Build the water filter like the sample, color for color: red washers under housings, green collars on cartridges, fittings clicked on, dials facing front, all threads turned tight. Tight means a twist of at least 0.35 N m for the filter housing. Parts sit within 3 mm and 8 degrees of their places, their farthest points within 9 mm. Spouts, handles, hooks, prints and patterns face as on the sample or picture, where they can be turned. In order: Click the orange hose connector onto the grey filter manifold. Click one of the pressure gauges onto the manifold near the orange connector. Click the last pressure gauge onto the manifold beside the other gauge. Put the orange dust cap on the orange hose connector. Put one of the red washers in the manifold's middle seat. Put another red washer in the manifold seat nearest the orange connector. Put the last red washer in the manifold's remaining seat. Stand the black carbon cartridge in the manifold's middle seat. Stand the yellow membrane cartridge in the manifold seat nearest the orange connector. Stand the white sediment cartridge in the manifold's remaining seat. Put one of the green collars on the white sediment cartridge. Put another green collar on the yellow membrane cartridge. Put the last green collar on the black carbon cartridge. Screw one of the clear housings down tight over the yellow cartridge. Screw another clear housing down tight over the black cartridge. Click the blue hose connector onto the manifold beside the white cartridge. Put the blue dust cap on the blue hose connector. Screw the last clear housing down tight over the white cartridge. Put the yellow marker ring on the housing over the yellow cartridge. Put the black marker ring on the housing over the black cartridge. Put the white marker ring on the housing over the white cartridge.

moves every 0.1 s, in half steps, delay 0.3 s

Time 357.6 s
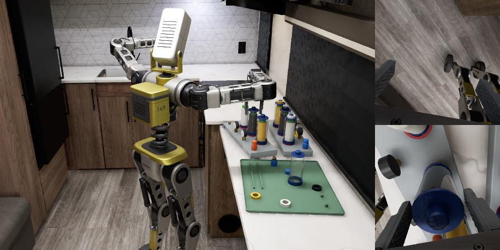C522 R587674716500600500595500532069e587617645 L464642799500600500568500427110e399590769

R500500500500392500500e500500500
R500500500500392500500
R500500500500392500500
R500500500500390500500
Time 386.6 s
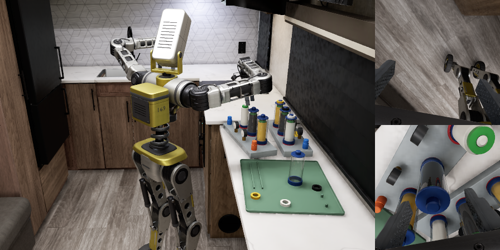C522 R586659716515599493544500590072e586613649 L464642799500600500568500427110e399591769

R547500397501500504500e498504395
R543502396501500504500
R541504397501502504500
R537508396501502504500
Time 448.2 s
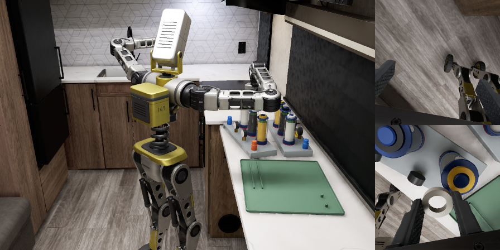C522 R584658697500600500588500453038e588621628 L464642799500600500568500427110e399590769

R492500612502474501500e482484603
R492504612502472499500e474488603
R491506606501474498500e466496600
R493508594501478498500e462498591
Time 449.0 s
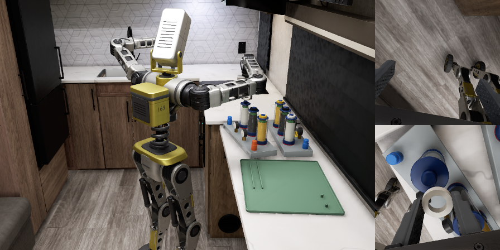C522 R580659741500600500599500488038e578617670 L464642799500600500569500427110e399590769

hold
R500500500
hold
R500504500
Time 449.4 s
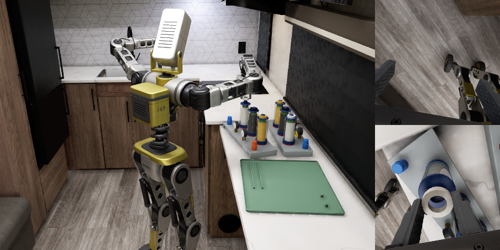C522 R579660744500600501600500491038e577617673 L464642799500600500568500427110e399590769

R500512500
R500518500
R500522500500498500500
R500522500
R500520500
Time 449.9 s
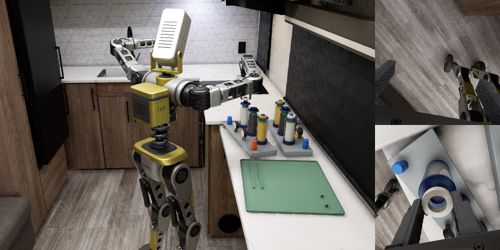C522 R579662744500600501600500491038e577618673 L464642799500600500569500427110e399590769

R500514500
hold
hold
R500500500500500500512
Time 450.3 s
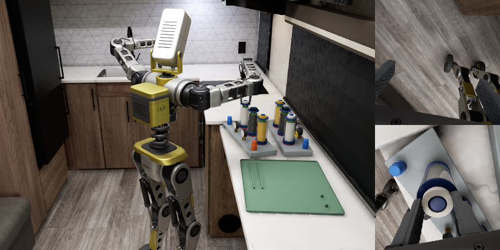C522 R579666744500600501600500491038e577620672 L464642799500600500568500427110e399590769

hold
hold
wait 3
R500498500
R496484499
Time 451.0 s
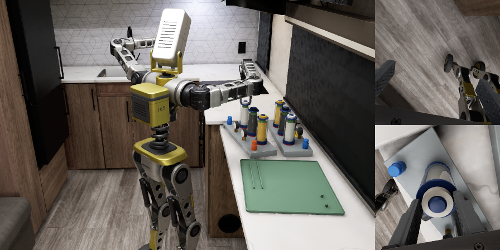C522 R579667744500600501600500491050e577620672 L464642799500600500568500427110e399590769

R488466498
R465454500
R437450500
R413458499
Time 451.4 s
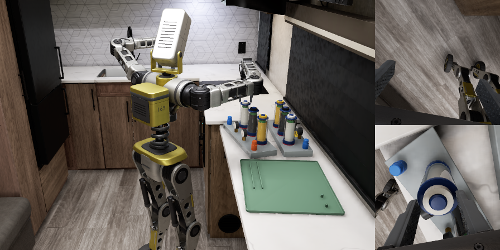C522 R578663744500600501600500491050e577619672 L464642799500600500568500427110e399590769

R399470497
R401480498
R415484498e484480518
R440488499e485472514
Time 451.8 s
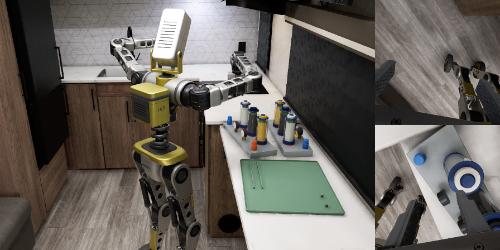C522 R561654744500600501600500491050e575615674 L464642799500600500568500427110e399590769

R465492500e489476509
R484498499
hold
hold
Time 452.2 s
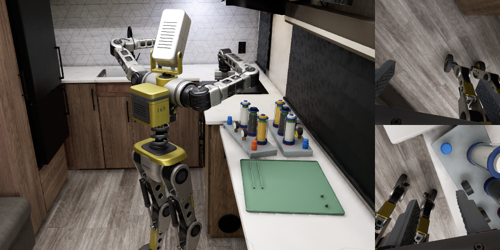C522 R547652744500600501600500491050e573610677 L464642799500600500568500427110e399591769

R502500501498500499500
hold
R500500500500500500500
hold
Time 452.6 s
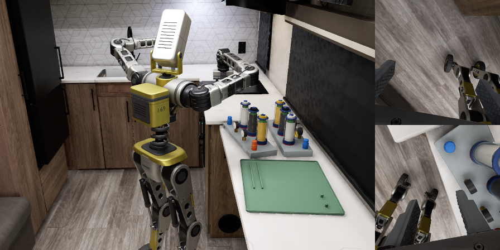C522 R547652743500600500600500491050e572610677 L464642799500600500568500427110e399591769

hold
hold
hold
hold
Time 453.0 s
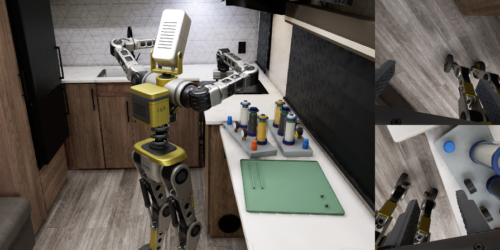C522 R547652743500600500600500491050e572610677 L464642799500600500568500427110e399591769

hold
hold
hold
hold
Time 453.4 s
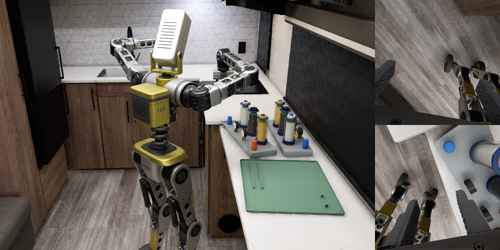C522 R547652743500600500600500491050e572610677 L464642799500600500568500427110e399591769

hold
hold
hold
hold
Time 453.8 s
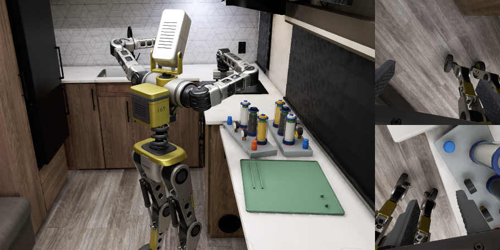C522 R547652743500600500600500491050e572610677 L464642799500600500568500427110e399591769

done
